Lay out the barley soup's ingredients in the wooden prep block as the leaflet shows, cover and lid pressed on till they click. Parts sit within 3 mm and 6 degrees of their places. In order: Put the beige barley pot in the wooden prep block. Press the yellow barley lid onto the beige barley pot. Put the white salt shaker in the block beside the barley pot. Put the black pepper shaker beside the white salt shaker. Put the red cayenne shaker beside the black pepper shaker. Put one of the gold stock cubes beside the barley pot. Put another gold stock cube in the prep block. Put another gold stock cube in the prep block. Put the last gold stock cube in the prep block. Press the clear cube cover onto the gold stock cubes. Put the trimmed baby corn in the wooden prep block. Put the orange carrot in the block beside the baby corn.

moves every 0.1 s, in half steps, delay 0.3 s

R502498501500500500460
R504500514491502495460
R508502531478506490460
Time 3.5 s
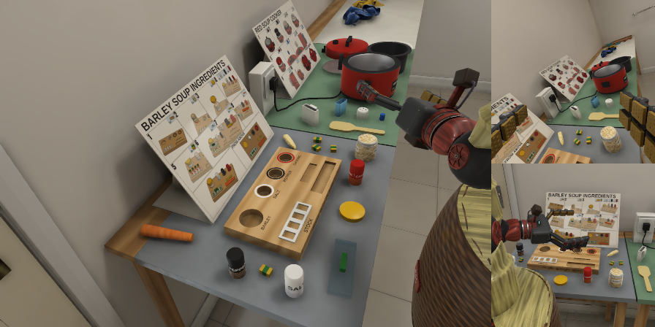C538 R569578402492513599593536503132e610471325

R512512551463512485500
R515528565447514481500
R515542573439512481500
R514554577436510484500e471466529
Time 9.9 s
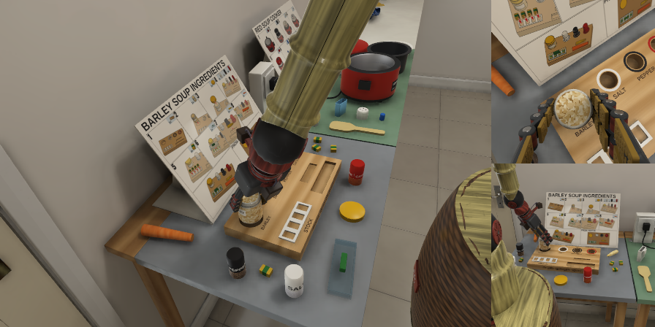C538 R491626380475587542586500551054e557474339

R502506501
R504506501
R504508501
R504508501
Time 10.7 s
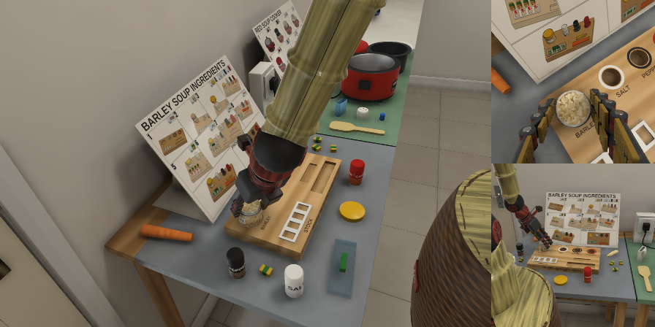C538 R491630380475587542586500551054e555477339

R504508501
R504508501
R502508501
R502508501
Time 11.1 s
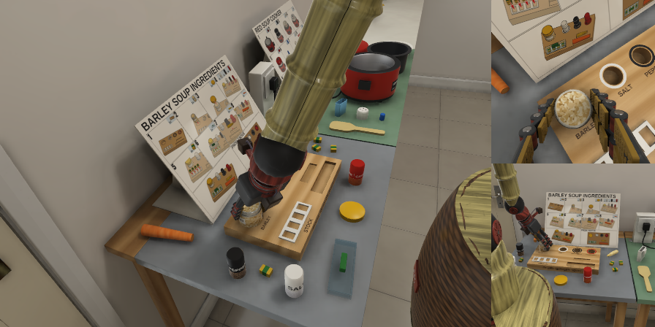C538 R491632380475587542586500551054e555479339

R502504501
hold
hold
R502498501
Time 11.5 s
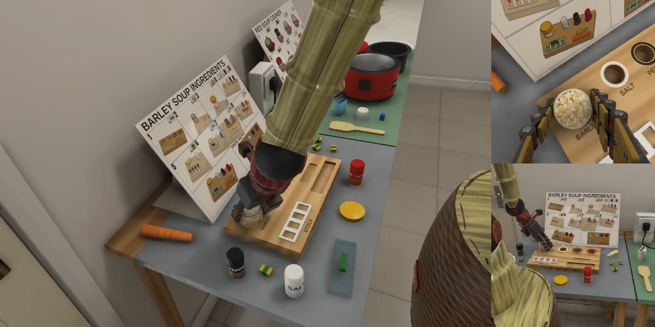C538 R491634380475587542586500551054e554481339

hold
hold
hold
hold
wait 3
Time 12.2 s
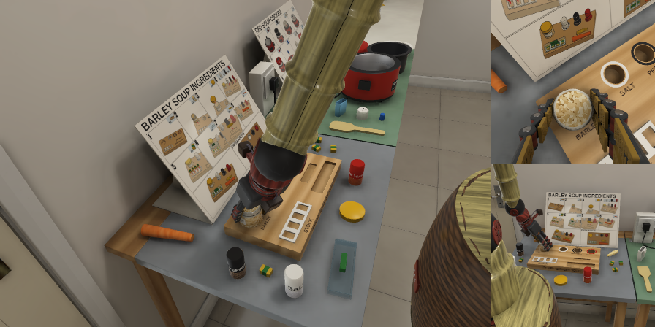C538 R491634380475587542586500551054e554481339

R502496501500500500518
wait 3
R504498501
hold
hold
R501480502
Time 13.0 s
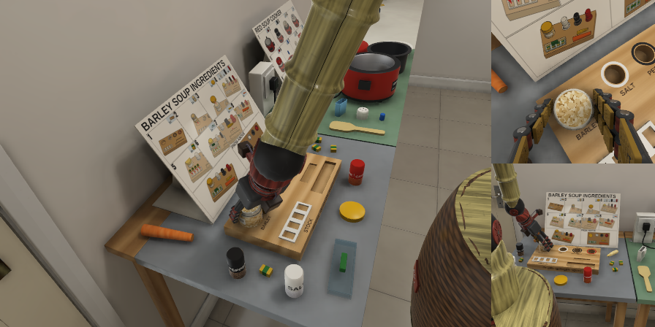C538 R491634379475587542586500551067e554481339

R501458502
R501426502
R506402502500500500510
R526402503499502498500
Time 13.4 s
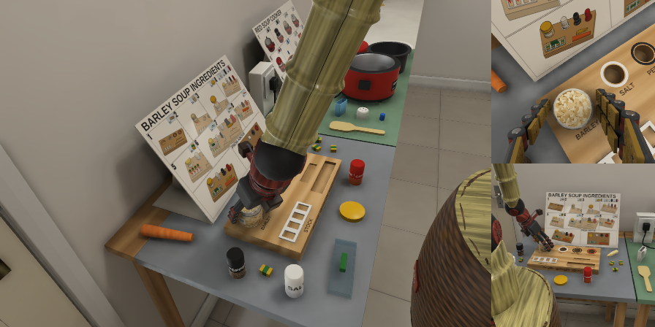C538 R491633380475587542586500551072e554480339

R560426507494504490500
R595464510494508486500
R616494514496512484500
R629514514499512487500
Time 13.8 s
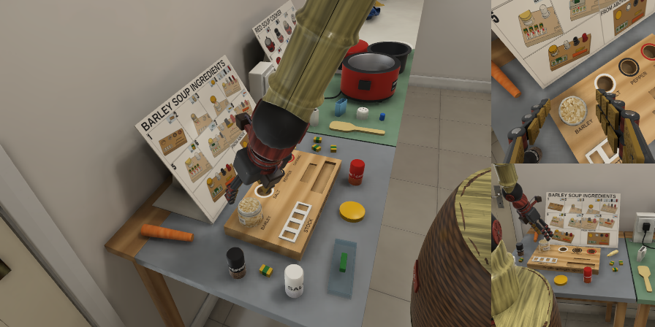C538 R492616380475587542586500551072e562466337

R631522514499512489500
R632528513489512488500
R626534511474512488500
R599532510472510490500
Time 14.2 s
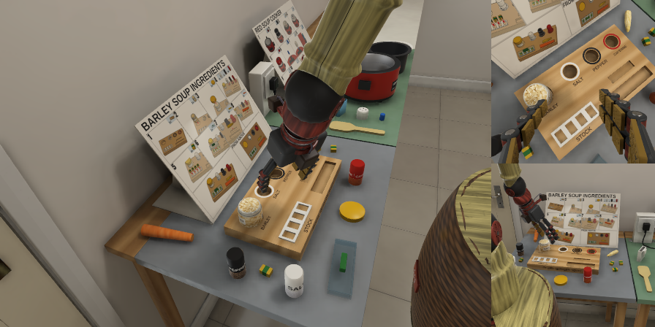C538 R514613382485590540589494545082e571459338

R562526507477506493500
R539518503481504495500
R535516500483504495500e476498549
R535516500483504495500
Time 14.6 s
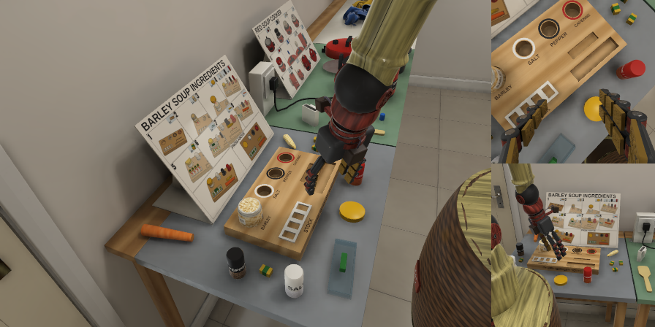C538 R538619384494596528592494540082e576456346

R534514499483502495500
R534518499482502497500
R527524501484502498500
R525530501484502498500
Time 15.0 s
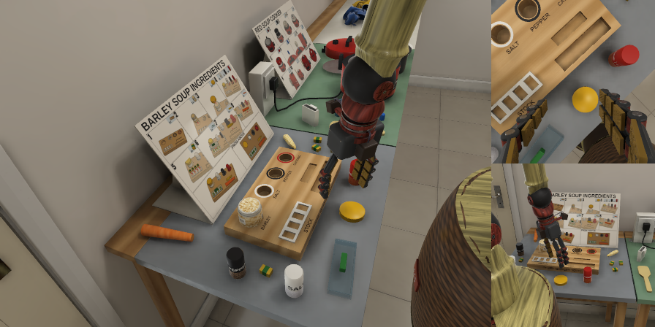C538 R545623385497599516592496538082e572455356

R519526499486502498500
R511514499
R504502499
hold
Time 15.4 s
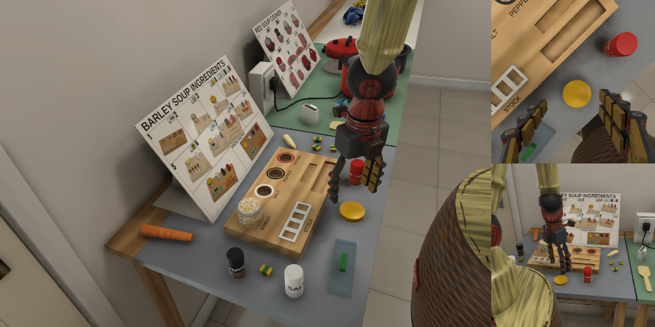C538 R551629385500600504593499537082e568458368

R501498496
R501502498
R502516501
R503532503e478532525
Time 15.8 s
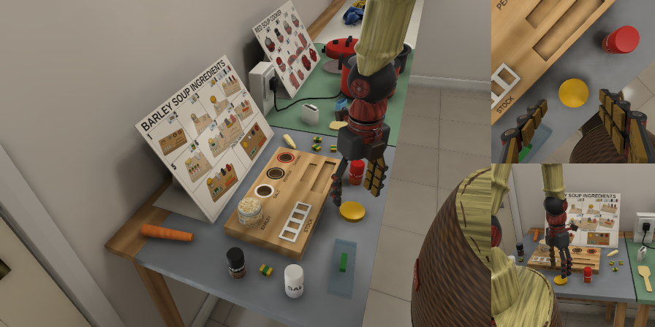C538 R552631385500600500593500536082e567460371

R503544503e472544532
R504546501500500500490
R502538501
R502526499499500502467
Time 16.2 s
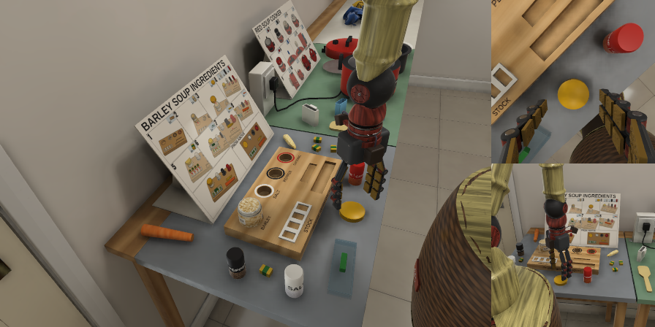C538 R553635386500600500593500536082e565463374

R501510498
hold
hold
hold
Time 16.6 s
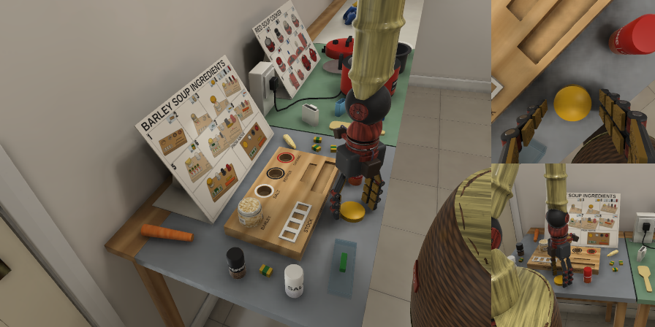C538 R553643386500600500593500537081e559471380

R501498498500500500500
hold
hold
hold
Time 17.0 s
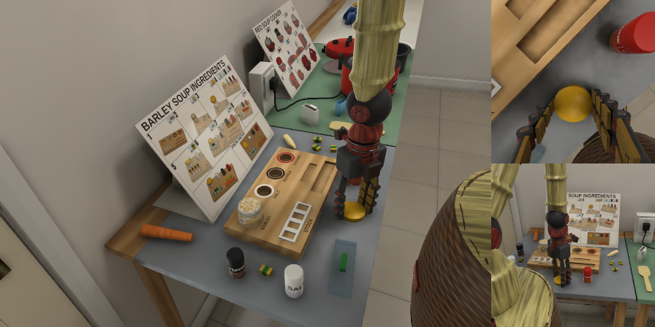C538 R553644386500600500593500537058e559471380

hold
R501492498
R500472500
R494450498504500499500
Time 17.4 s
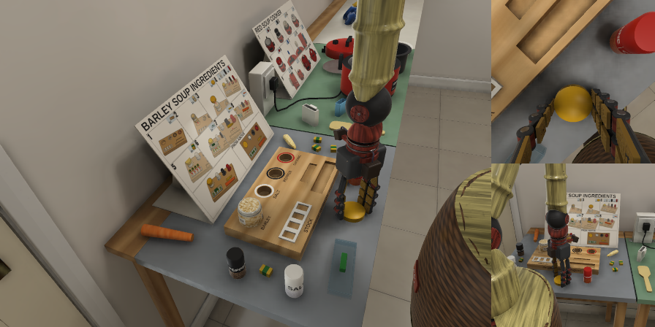C538 R553644386500600500593500537058e559471380

R474436497509500498500
R456434494511500497500
R433436493516500496500
R407442490519500499500
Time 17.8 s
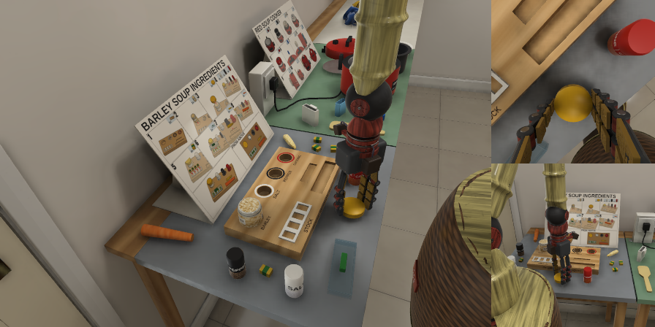C538 R552639386500600501593500537057e562466376

R382450489516500501500
R371460486508502502500
R367472485497502503500
R367480485486500504500
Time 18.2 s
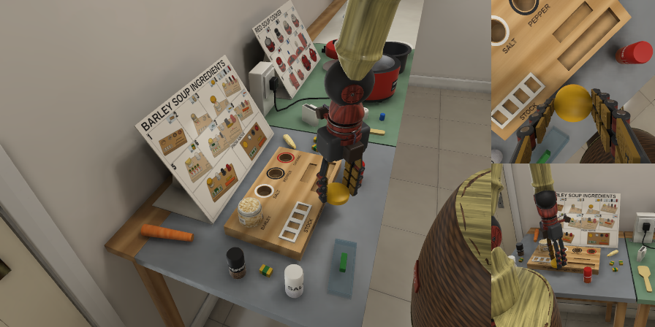C538 R539626385502599511593494536057e564458359

R373486487478500504500
R383494488478500504500
R409506491482500503500
R449520496
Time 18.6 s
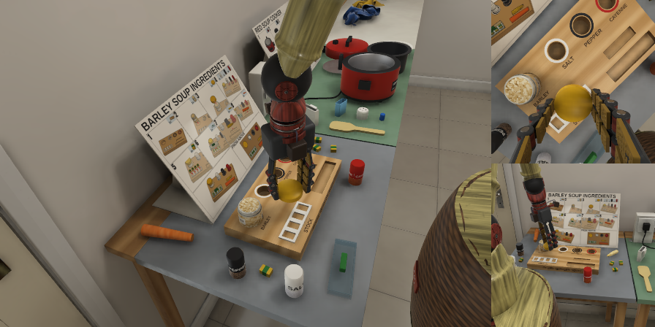C538 R511619382501599512593494535057e556459352

R482524499
hold
hold
hold
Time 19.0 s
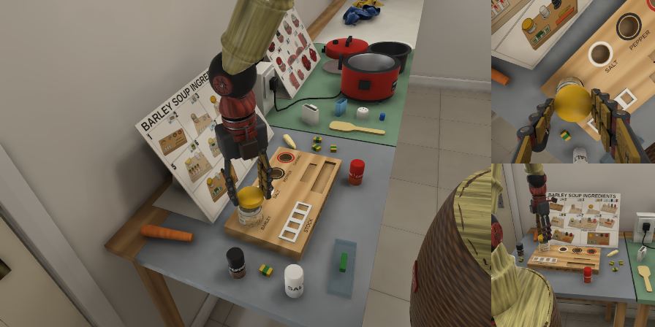C538 R491620379501600501593499535057e547466354

hold
Re495514503
hold
hold
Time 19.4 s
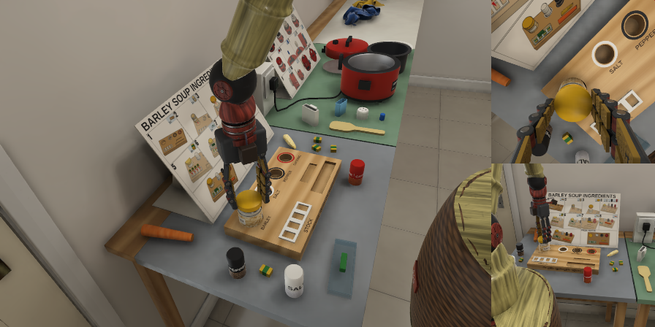C538 R491622379500600501594500535057e546467355

hold
R504500501
R503500503
R501504502
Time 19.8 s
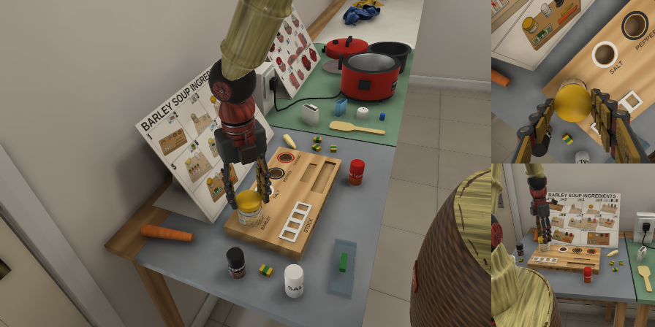C538 R491622380500600500594500535057e546467355

R502506501
R502508499
R502506501
R502506501
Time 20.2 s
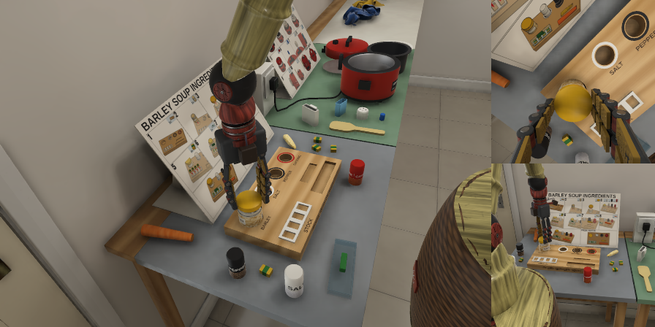C538 R491623380500600500594500535057e546468355

R504508501
R502508501
R502508501
R502508501
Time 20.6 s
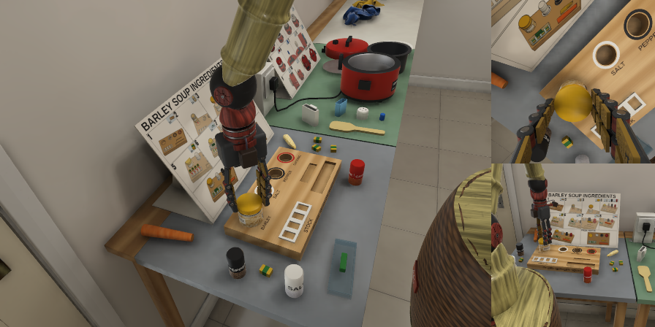C538 R491625380500600500594500535057e544469356

R502512499
R502516499
R502518501
R502520501
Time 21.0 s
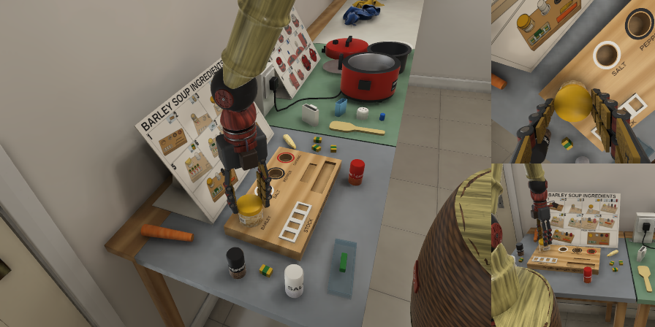C538 R491626380500600500594500535058e544470356

R502498501
hold
hold
hold
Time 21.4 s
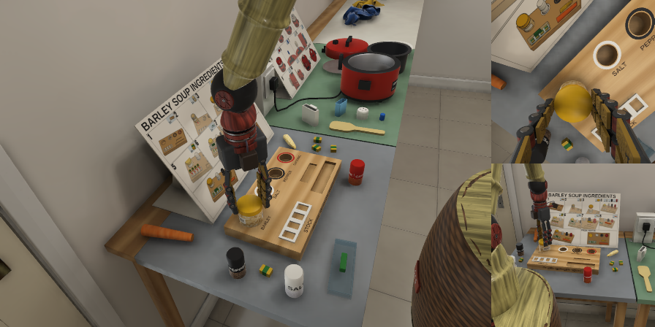C538 R491627380500600501594500535058e543470356

hold
hold
hold
R502496501498500499512
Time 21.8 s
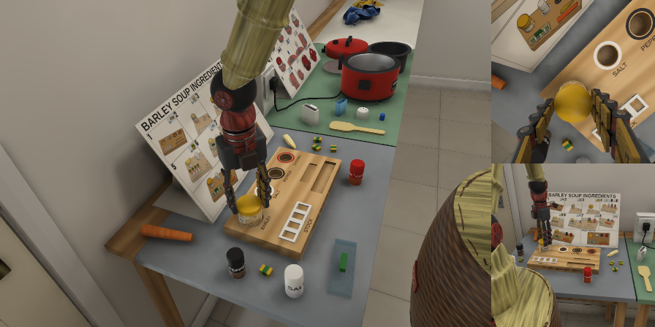C538 R491627380500600501594500535057e544470356

hold
hold
hold
R502496499
hold
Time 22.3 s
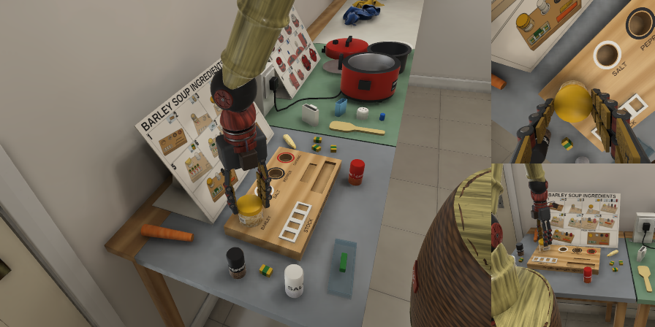C538 R491627380500600500594500535057e544470356

hold
hold
R505490497504500501500
R507470490507496504500
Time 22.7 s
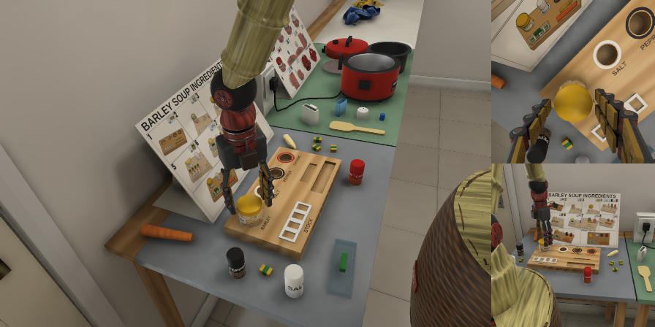C538 R491627380500600500594500535070e544470356

R514458481515492506500
R519464470521490508500
R524480461523490508500
R520488460524488511500
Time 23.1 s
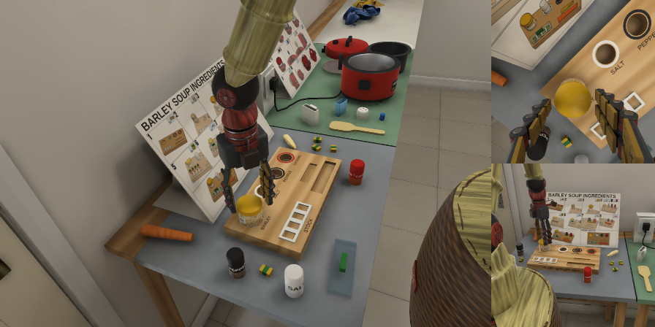C538 R492623379498600503593500537070e545468354

R520490460524488511500
R524488453524486511492
R535490437522478510500
R543492421520472510500
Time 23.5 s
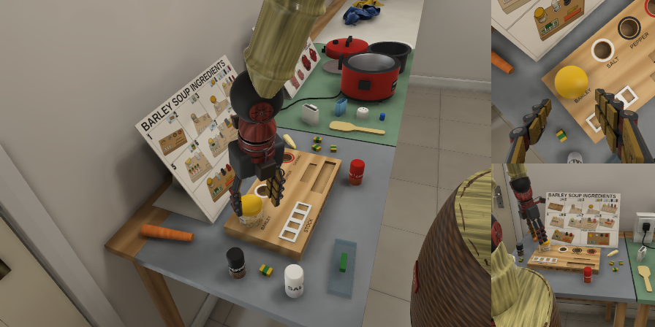C538 R496619371490598519590500544070e551461344

R550496406516470509500
R552500398512468510500
R549508408507470510500
R539512430505478512500
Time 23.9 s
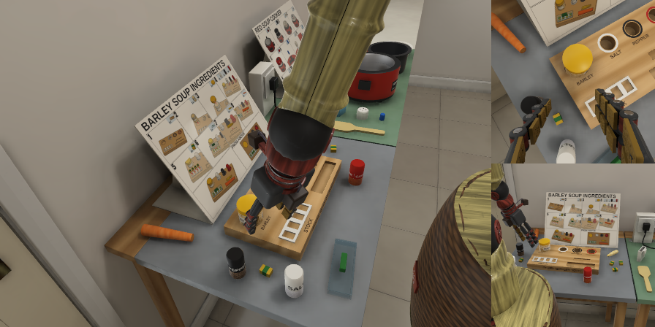C538 R502618356479592532581498558070e557458332

R524510459502488509500
R511504484
hold
hold
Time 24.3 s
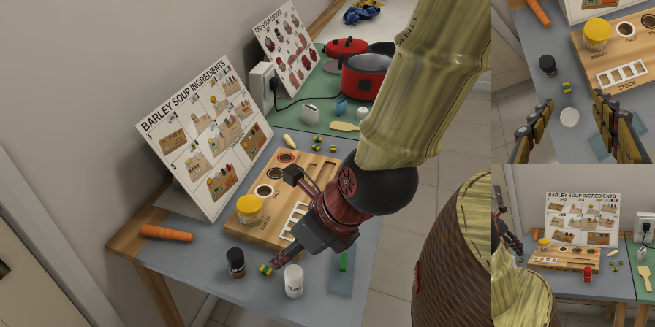C538 R511620338466588534569499572062e569461320

hold
hold
hold
R506494502
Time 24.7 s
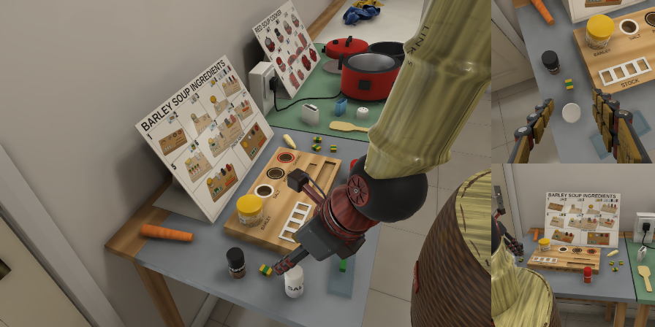C538 R511621338465588533569500573062e570461319

R506494502
hold
hold
R503518497
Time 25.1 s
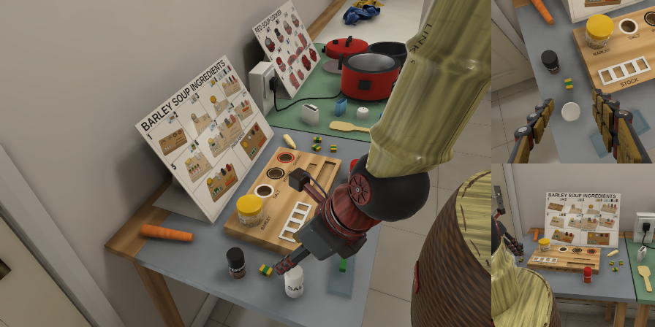C538 R512620337465588533569500573062e571461319

R502538494
R504556493
R502560494500498500486
R505550497
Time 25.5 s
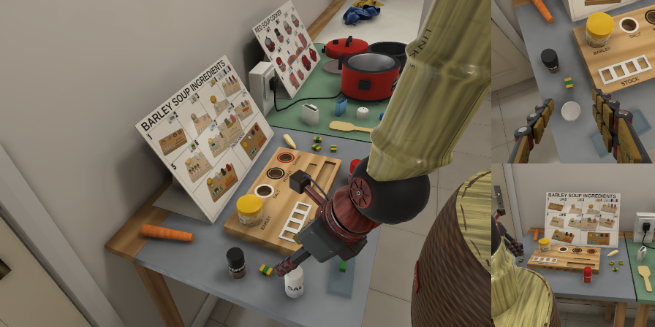C538 R512623337466588533569500572062e570462319

R504534499499500502464
R504516501
hold
hold
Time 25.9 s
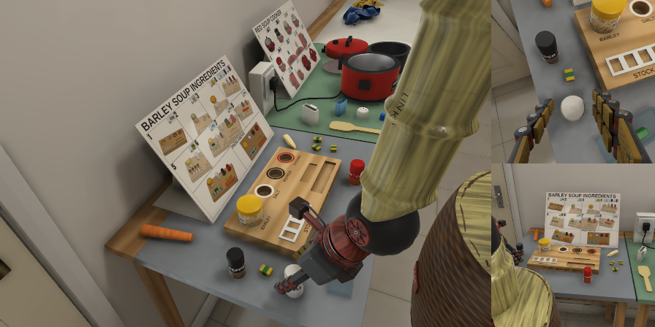C538 R512634336466588533568499573061e563472317

hold
hold
hold
hold
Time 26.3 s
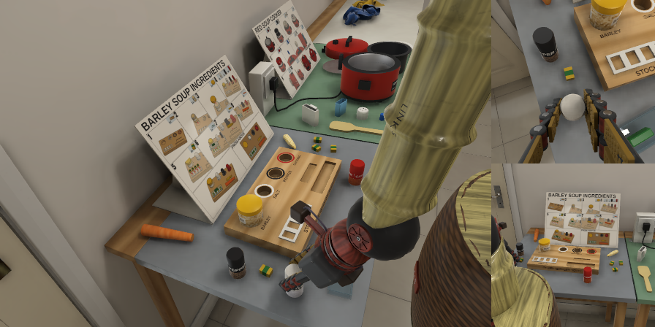C538 R512636336465588533569500573034e563474317

R504494501
R503476503
R502456509
R496434528500504500500
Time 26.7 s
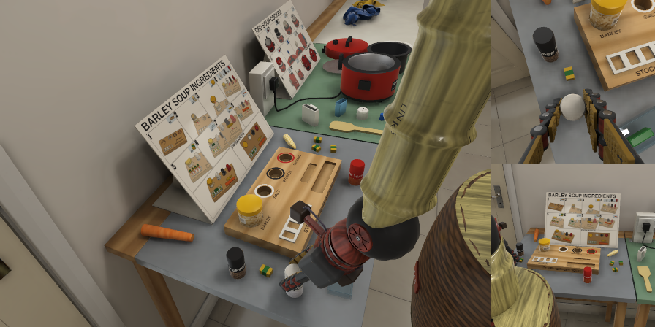C538 R512636336465588533569500573034e563474317

R492426552501506498500
R486424579501508498500
R484432599500508500500
R481440611500510500500
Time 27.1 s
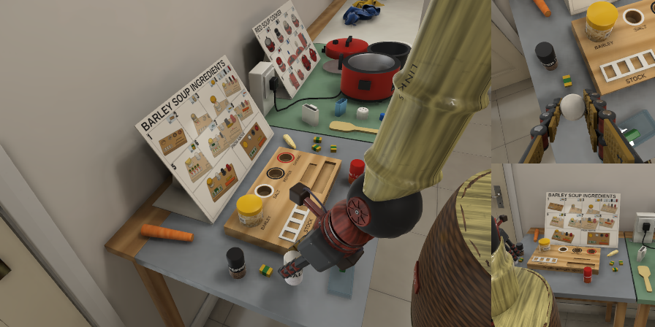C538 R512626339465588533569501572033e567468319

R482450615502510501500
R479458617504510501500
R481468619502512501500
R480478623502512499500
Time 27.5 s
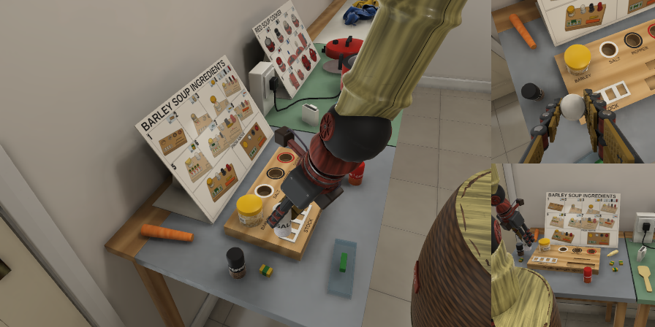C538 R508613360468589533573501568033e573458329

R479490623502510499500
R481516617502508501500
R483540603502508501500
R492566566
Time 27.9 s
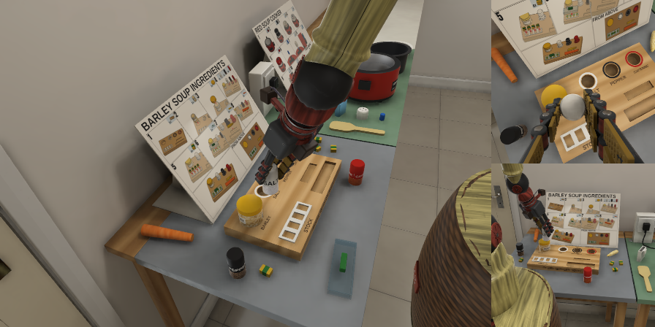C538 R503608385471589536578500562033e571455340

R496574528504504501500
R501564502
R503542497501500502500
R503520497
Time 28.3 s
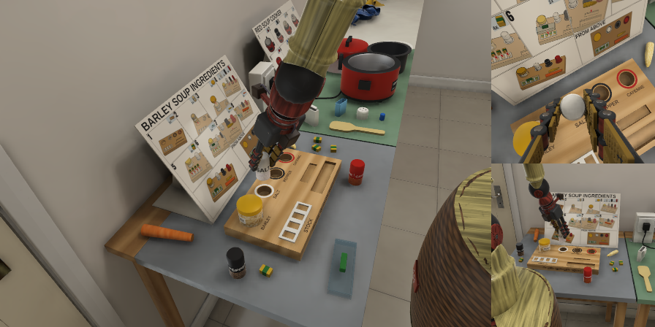C538 R500618403473589537581500559033e563462352

hold
hold
hold
hold
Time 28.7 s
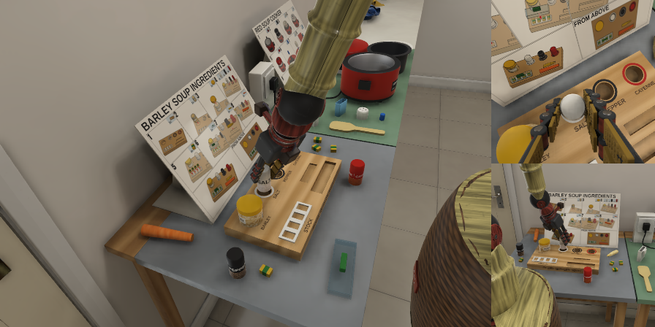C538 R500626403472588538581500559033e561472354

R502498499
R501500496
hold
hold
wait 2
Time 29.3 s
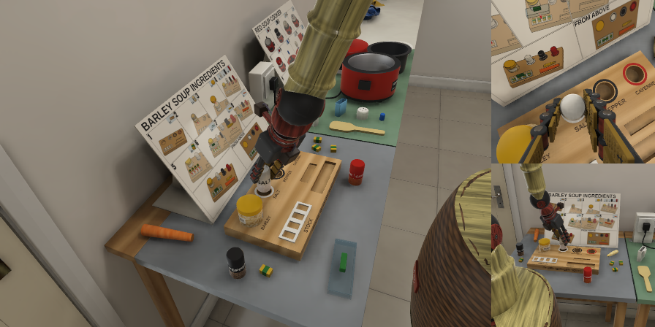C538 R500626403472588538581500559033e561472353

R502498501
R504500501
R504504499
R502506499
R500508500
R502508501
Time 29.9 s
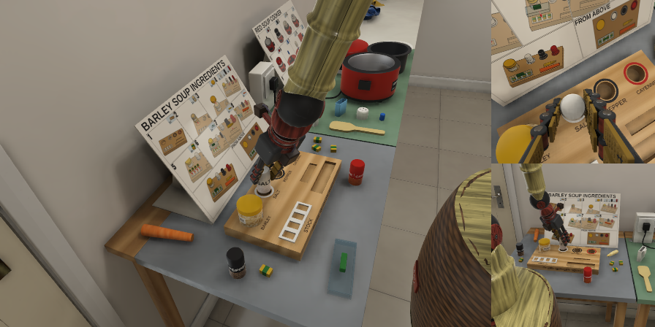C538 R500627403472588538581500559033e561472353

R504508499
R502506499
R502508499
R502508501e486510506
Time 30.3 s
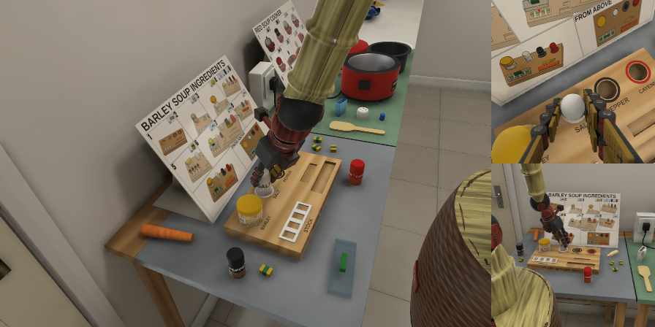C538 R500629403472588538581500559033e560474354

R502508501e486510506
R502508499e488510505
R502510499
R502508499
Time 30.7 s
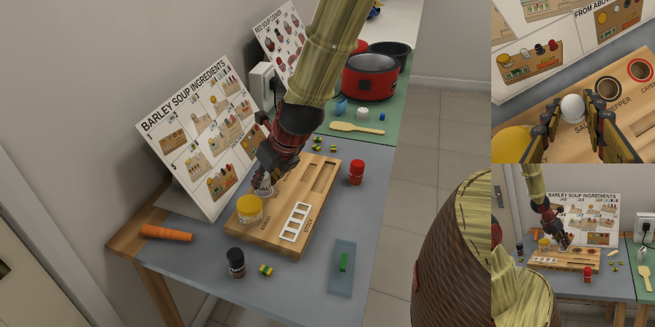C538 R500631403472588538581500559033e559476354

R502508499
R504510499
R502498501
hold
